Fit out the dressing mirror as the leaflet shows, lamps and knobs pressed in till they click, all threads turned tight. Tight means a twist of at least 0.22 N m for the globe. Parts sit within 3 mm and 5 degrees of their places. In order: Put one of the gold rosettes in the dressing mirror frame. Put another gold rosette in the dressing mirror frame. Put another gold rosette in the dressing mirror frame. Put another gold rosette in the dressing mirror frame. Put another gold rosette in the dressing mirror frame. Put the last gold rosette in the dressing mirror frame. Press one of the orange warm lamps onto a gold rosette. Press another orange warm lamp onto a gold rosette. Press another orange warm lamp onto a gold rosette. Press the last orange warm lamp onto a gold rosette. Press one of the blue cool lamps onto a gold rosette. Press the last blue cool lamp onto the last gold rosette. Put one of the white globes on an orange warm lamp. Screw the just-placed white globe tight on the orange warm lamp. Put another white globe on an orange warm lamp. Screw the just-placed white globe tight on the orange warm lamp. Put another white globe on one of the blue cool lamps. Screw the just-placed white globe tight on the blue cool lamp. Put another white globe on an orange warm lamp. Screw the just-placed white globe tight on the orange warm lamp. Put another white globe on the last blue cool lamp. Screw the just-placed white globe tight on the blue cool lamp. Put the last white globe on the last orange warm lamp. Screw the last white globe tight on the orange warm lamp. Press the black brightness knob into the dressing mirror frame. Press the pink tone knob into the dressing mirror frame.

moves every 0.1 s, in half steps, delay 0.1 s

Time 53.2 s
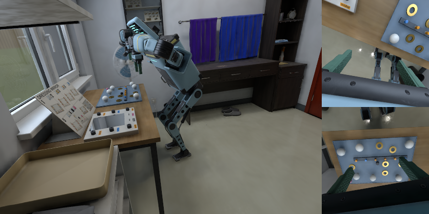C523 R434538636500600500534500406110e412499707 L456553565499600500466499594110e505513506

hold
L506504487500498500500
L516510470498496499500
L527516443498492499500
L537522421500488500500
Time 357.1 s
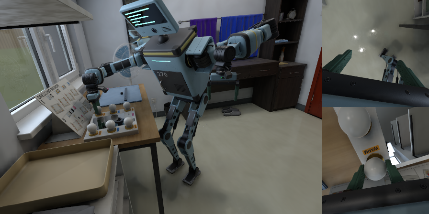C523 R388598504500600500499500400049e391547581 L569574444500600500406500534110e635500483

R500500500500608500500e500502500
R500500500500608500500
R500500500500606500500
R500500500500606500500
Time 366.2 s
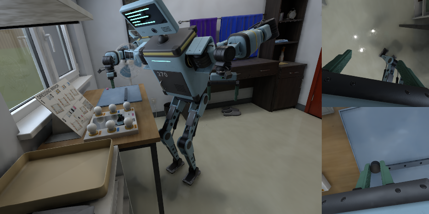C523 R397583581500600500478500598023e411526656 L569574444500600500406500534110e635500483

R513502390
R518502389e436544388
R522500391
R525500393
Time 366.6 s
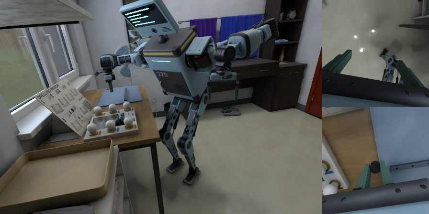C523 R400583557500600500478500598023e395537633 L569574444500600500406500534110e635501483

R532502393498498499500
R536500396
R538500395
R542502397e496510386
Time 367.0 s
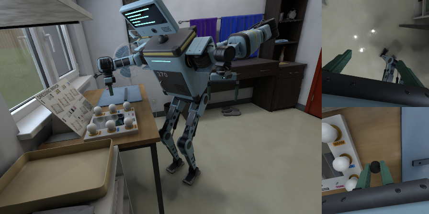C523 R407583534500600501477499597023e389544607 L569574444500600500406500534110e635501483

R548502399498500499500e502492392
R550500403e508482396
R551500404e516488397
R555502407
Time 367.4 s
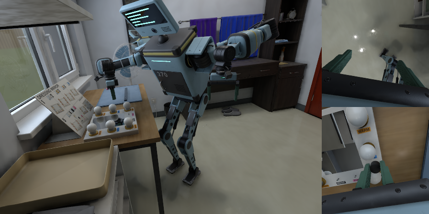C523 R417583513500600501477499597023e389543583 L569574444500600500406500534110e635500483

R559504407
R562508409
R565516413
R564526418
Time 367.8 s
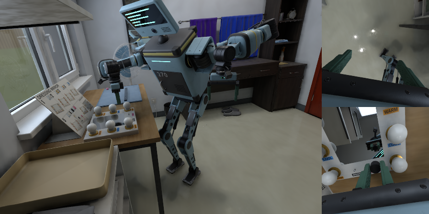C523 R430584493500600501477499597023e397543561 L569574444500600500406500533110e635501483

R561540426
R554552440498498499500
R536554462
R517546483
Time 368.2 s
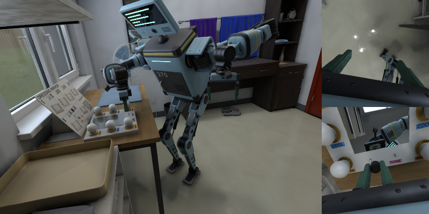C523 R443592477500600501477499597023e408547545 L570574444500600500406500533110e635501483

R503526495
hold
hold
hold
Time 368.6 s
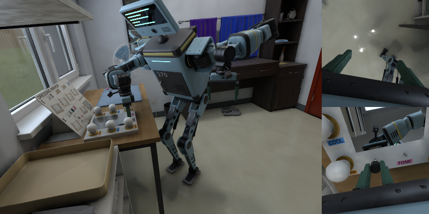C523 R445598475500600500476500597023e410550543 L569574444500600500406500534110e635501483

R499502502
R496506499
R496510499
R496510499
R497510501
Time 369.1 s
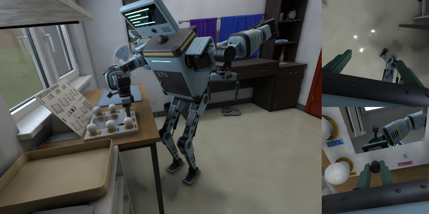C523 R444599475500600500476500597023e410550543 L569574444500600500406500534110e635501483

R500510500
R500512500
R500512500
R500510500
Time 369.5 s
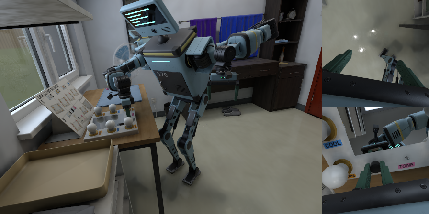C523 R444602475500600500476500597023e410551544 L569574444500600500406500534110e635501483

R500510500
R500514500
R500514500
R500510500
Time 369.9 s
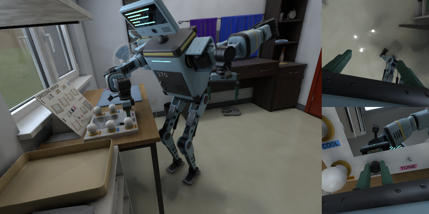C523 R444604474500600500476500597023e411553544 L569574444500600500406500533110e635501483

R499510502
R499514502
R499518502
R499522502
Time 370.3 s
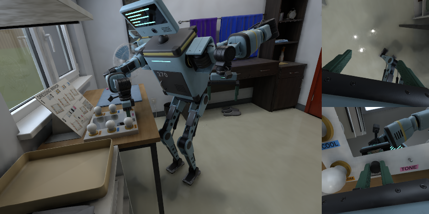C523 R444605474500600499476501597023e411553544 L570574445500600500406500534110e635501483

R499526502
R499530502
R498502499
hold
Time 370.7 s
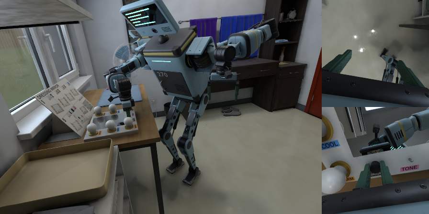C523 R444605474500600499476501597023e411553544 L570574445500600500406500534110e635501483

hold
hold
hold
hold
R499498502
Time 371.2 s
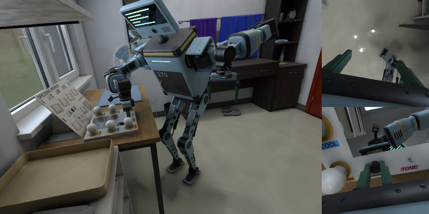C523 R444605474500600500476500597023e411553544 L570574445500600500406500534110e635501483

R499496502
hold
hold
R500500500
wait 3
R499498502500500500515
